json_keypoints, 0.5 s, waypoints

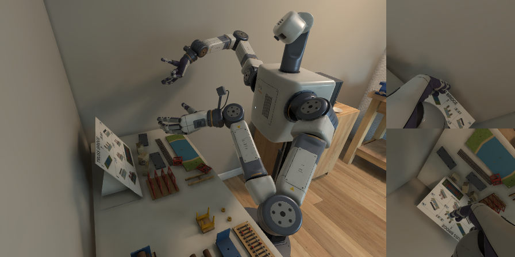R 530 -341 498, 96 29 1, 3 -5 -100, 96, tips 15 -12 123, 24 105 124, 6 106 125, -10 40 66, -21 39 60. L 520 54 448, 57 -82 -5, -79 -57 21, 96, tips 15 12 123, 21 -106 124, 4 -106 125, -13 -107 122, -28 -104 102. Base. Camera 568 729 778, -16 -85 -51, -98 18 1
{"right": {"points": [415.2, -376.6, 496.4, 528.4, -338.7, 555.6, 531.4, -344.2, 439.8], "thumb": [15.1, -12.3, 123.0], "index": [23.9, 105.4, 124.3], "middle": [5.9, 106.3, 125.3], "ring": [-9.7, 40.4, 65.8], "little": [-21.4, 38.8, 60.2]}, "left": {"points": [451.2, 151.7, 454.2, 474.1, 20.5, 460.2, 566.2, 86.9, 436.0], "thumb": [15.0, 12.0, 123.1], "index": [21.1, -105.6, 124.2], "middle": [4.0, -106.2, 125.3], "ring": [-12.6, -106.9, 121.5], "little": [-28.2, -104.4, 102.2]}, "base": [0.0, 0.0, 0.000]}

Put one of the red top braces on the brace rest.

{"right": {"points": [406.9, -263.7, 442.9, 528.8, -303.6, 479.3, 520.2, -193.4, 444.0], "thumb": [14.9, -12.0, 123.1], "index": [23.1, 105.6, 124.2], "little": [-21.5, 39.4, 59.8]}, "left": {"points": [451.2, 151.8, 454.1, 474.2, 20.6, 460.2, 566.2, 87.0, 435.9]}, "base": [0.1, -0.2, 0.000]}
